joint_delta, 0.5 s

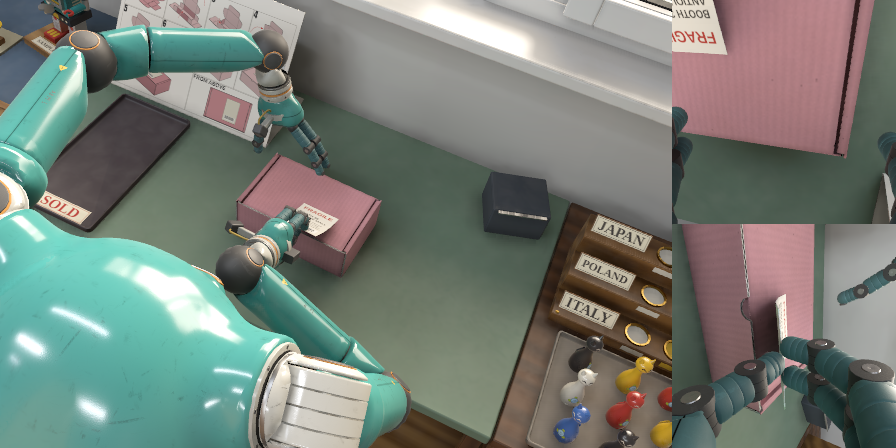R joints 48 19 -56 131 -22 -106 61, 447 -24 895, 86 2 -51, 51 0 86, 0, tips 0 -8 145, 12 5 146, -12 5 146. L joints 102 43 -81 68 103 -72 -48, 603 74 889, 2 -24 -97, 5 97 -24, 126, tips 0 75 145, 12 -74 147, -12 -73 147. Torso joints 442. Base. Camera -273 -330 1861, 61 20 -77, 44 -89 11

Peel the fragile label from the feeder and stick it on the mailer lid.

R557507538468529533492500t500507497i500495498m500494498 L496543504518510487484500t500501500i500500500m500500500
